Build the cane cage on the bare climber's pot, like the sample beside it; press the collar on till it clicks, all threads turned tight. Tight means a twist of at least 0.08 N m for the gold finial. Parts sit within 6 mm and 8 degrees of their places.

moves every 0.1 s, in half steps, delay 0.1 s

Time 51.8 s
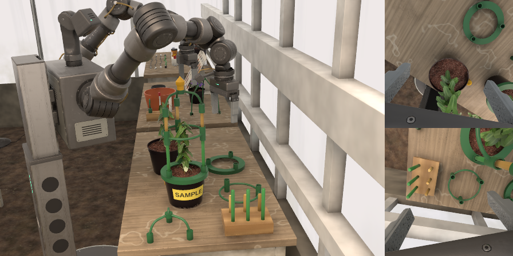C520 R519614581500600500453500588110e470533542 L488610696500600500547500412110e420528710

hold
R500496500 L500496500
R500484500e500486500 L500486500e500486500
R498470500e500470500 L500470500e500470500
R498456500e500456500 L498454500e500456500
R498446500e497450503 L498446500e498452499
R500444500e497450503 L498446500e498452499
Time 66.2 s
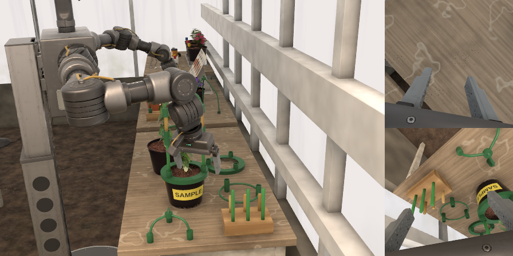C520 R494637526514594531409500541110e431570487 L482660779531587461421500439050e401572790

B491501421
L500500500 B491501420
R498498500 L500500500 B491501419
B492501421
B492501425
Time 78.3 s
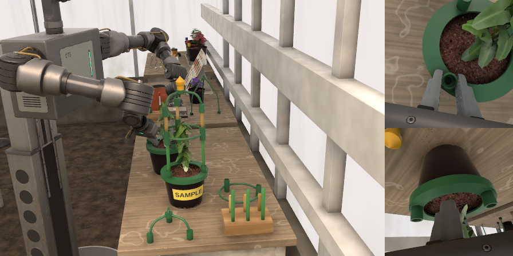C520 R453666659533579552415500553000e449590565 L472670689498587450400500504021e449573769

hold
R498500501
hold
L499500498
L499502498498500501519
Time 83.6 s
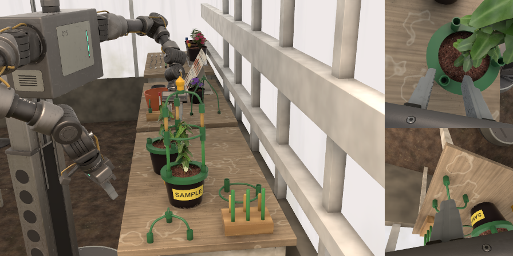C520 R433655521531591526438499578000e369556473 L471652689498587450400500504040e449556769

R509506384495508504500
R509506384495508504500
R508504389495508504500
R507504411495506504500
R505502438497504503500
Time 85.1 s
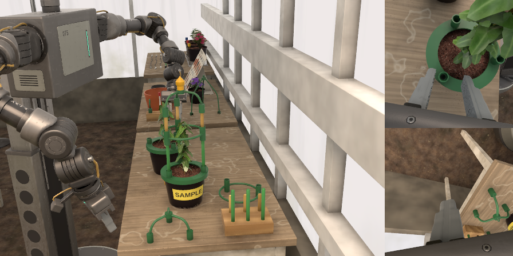C520 R440657485528594520443500582000e370554473 L470651691499587450400500501040e446556771

B506500556
R502500501 B506500565
R501500502 L499500502 B507500571
R500500502 B508501576
B509501579
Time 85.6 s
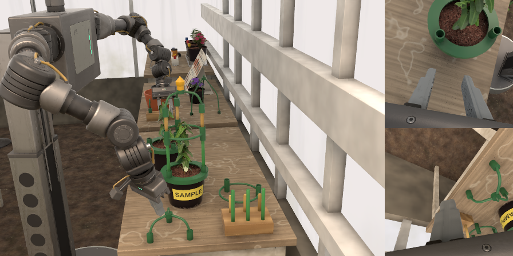C520 R473656505523594525427500568000e407554478 L459652713510587451402500481040e418556786

B509501582
B508501580
B508501579
R498498500 B508501576
B508501572
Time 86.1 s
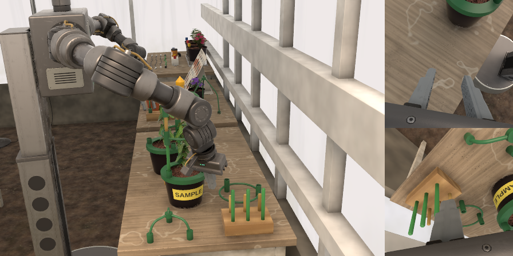C520 R510657543515594531410500544000e454554498 L436652738523587456412500453040e376556796

B506500563
B506500555
R499500498 B505500545
L501498498 B504500534
R500500496 B502500522
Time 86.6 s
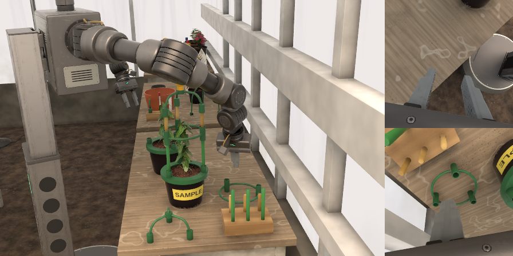C520 R530656578508594533403500523000e485554522 L415652752533587462424500435040e344556795

B501500511
R498500495 L501500498
hold
L501500498
hold
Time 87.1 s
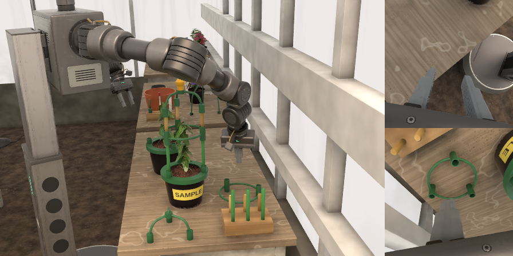C520 R532656584507594534402500519000e490554527 L411652754534587463427500432040e338556794

hold
hold
hold
R504500471493496501536
R506500440484492502500
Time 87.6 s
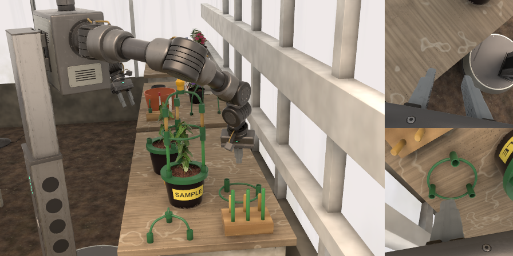C520 R532656584507594534402500519000e490554526 L411652754534587463427500432040e338556794

R509502406472488503500
R511502387466486503500
R513502377464484504500
R513504382466484503500
R509518413475488502500
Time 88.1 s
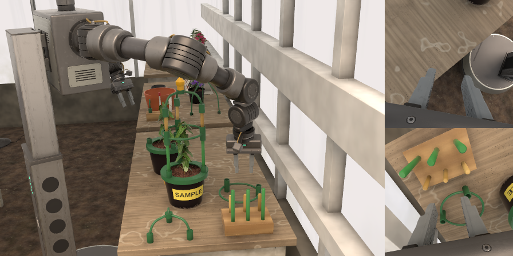C520 R534657561502599512400501509036e490553526 L411652754534587463427500432040e338556794

R503532451484494502500
R502526481
hold
hold
R498500499
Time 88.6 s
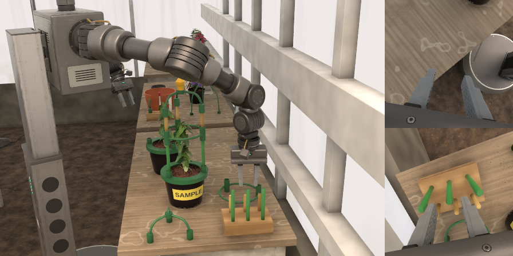C520 R536661549500600500400500503036e491554528 L411652754534587463427500432040e338556794

hold
R500510500
R500522504
R500536504500498500500
R500542504
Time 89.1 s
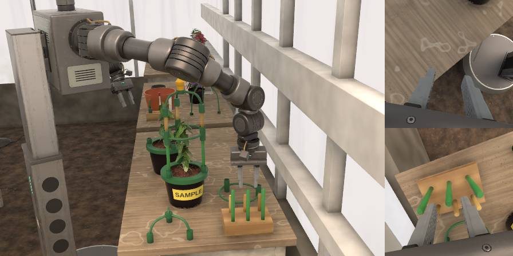C520 R536663549500600500400500504036e492555529 L411652754534587463427500432040e338556794

R499542502
R498536499
R500524500500500500464
R500514500
R500506500
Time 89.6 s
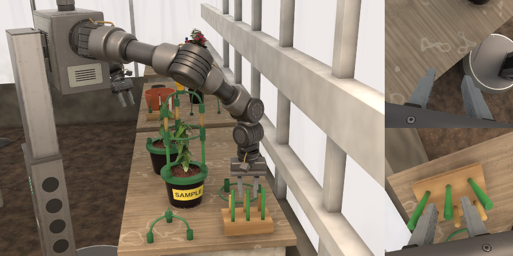C520 R536673550500600500400500503036e494560533 L411652754534587463427500432040e338556794

hold
hold
hold
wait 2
R500474500
R500446500
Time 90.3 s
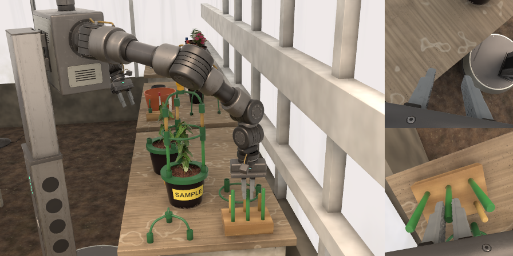C520 R536673550500600500400500503011e494561533 L411652754534587463427500432040e338556794

R499414502
R498398510
R496390529
R494396550
R495402563e506460507 Le500500500
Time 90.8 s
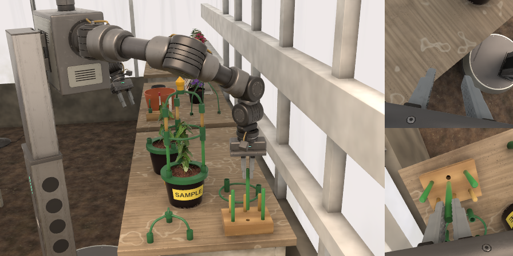C520 R535653552501600500400501503011e490552526 L411652753534587463427500432040e338556794

R494406571
R492406575
R489408576e520454530
R485414581e523444538
R479420585e521434542
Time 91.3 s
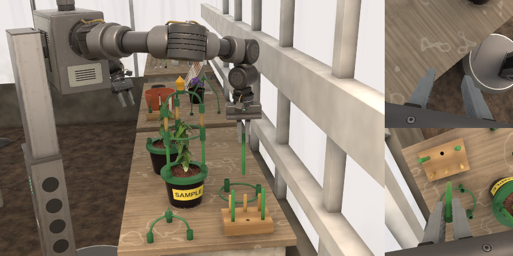C520 R534629569501600500400501503011e492542529 L411652754534587463427500432040e338556794

R471432590e521434548
R465442594e521442552
R458454599e523452558
R451466601e523454564
R445478603e524460571
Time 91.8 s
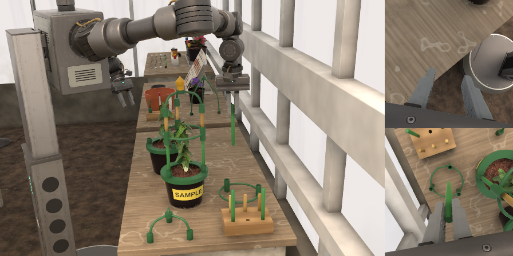C520 R526612592500600499400500503011e498527542 L411652754534587463427500432040e338556794

R442488601e525472574
R439496602e526484581
R439500602e524484586
R436502599e521488594
R433506596e518490595
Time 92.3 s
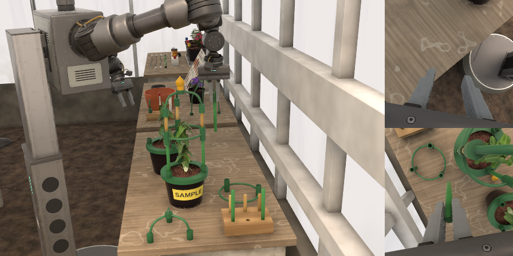C520 R511609618501600500400501503011e504519562 L411652754534587463427500432040e338556794

R429512591e515496598
R424520587e512502601
R418528580e508510603
R417534573e504516604
R411540566
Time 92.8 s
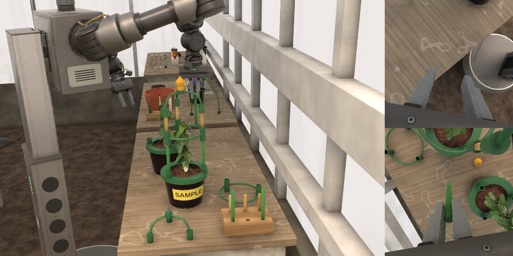C520 R493613640500600500400500503011e507519587 L411652754534587463427500432040e338556794

R411546560
R420556551
R432566543
R459566526
R482556512
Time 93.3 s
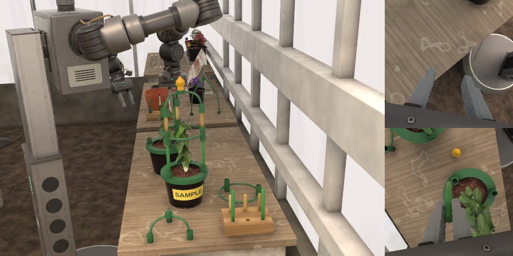C520 R473626655500600499400500503011e506528613 L411652754534587463427500432040e338556794

R497532501
R499512497
hold
hold
hold
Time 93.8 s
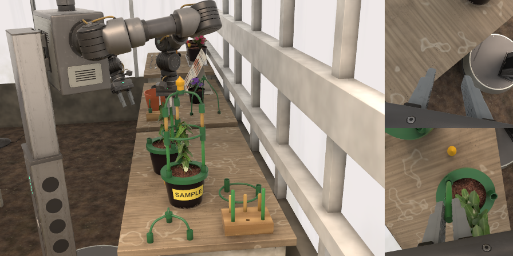C520 R470634656500600500400500503011e506535617 L411652753534587463427500432040e338556794

R502506501
R504514502e501506503
R502524501e499516506
R500528500e503518503
R498530499
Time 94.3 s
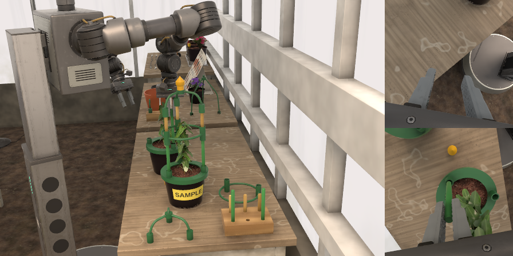C520 R471636657500600500400500503011e506537618 L411652754534587463427500432040e338556794

R500526500
R500524500
R500514500502500501519
hold
hold
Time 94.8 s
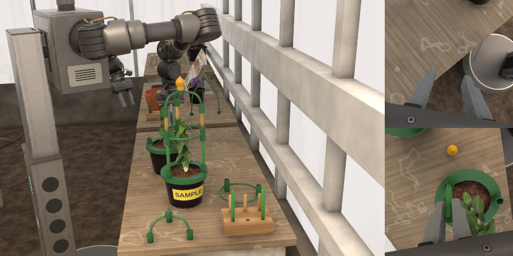C520 R470642657500600500400500503011e506542619 L411652754534587463427500432040e338556794

R500498500
hold
hold
hold
hold
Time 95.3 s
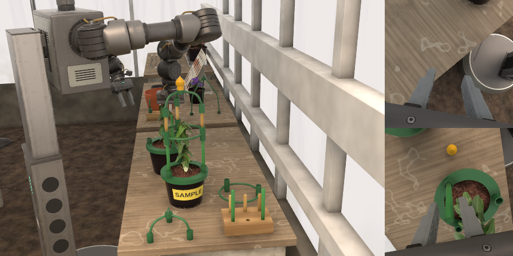C520 R470642657500600500400500503030e506542618 L411652754534587463427500432040e338556794

hold
hold
hold
R501476498
R501448498
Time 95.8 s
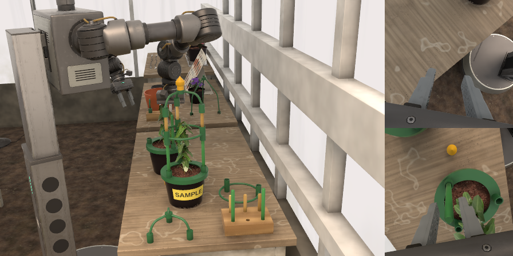C520 R470642657500600500400500503030e506542618 L411652754534587463427500432040e338556794

R503418497
R511406494500500500506
R541422480e502430444
R573448466
R596478454
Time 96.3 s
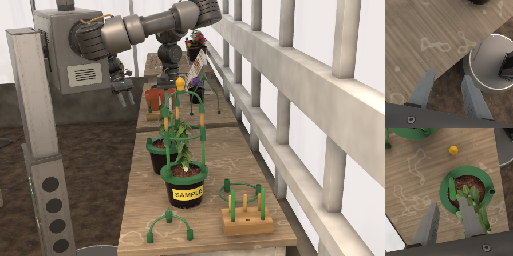C520 R474624655500600501400500502031e506527612 L411652754534587463427500432040e338556794

R605494447
R605502447
R604502451e505504428
R602502450e501502437
R600502449e499502441
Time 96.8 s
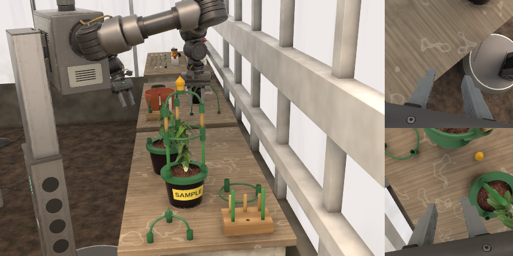C520 R499622643499600501400499503036e509526589 L411652753534587463427500432040e338556794

R597506441e497506445
R594510433
R585516423
R573520416
R558524405
